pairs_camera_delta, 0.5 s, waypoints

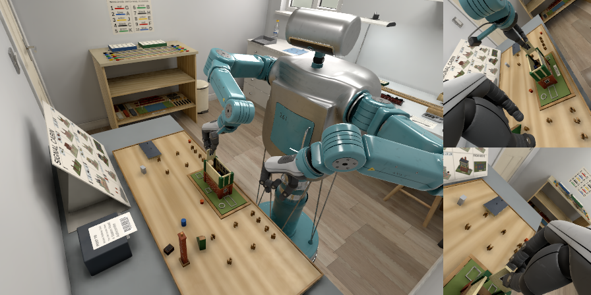R -39 6 858, -7 80 60, -59 -52 62, 0, tips 15 39 124, 21 54 126, 4 53 125. L 135 111 615, -4 81 59, 80 38 -46, 12, tips 15 -27 125, 15 -66 126, 7 -43 74. Base. Camera 680, 4 -81 -59

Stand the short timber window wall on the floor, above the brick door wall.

R: position x=-2 y=+4 z=+2 rotation rx=+1.3 ry=+1.0 rz=-1.4 thumb thumb_x=+1 thumb_y=+8 thumb_z=-3 index index_x=+0 index_y=-5 index_z=-3 middle middle_x=+0 middle_y=-3 middle_z=-1 | L: position x=+0 y=+0 z=+0 rotation rx=-0.1 ry=-0.1 rz=+0.0 grip=-1 thumb thumb_x=+0 thumb_y=+0 thumb_z=+0 index index_x=+0 index_y=+0 index_z=+0 middle middle_x=+0 middle_y=+0 middle_z=-1 | base forward=+0 left=+0 turn_left=+0.0
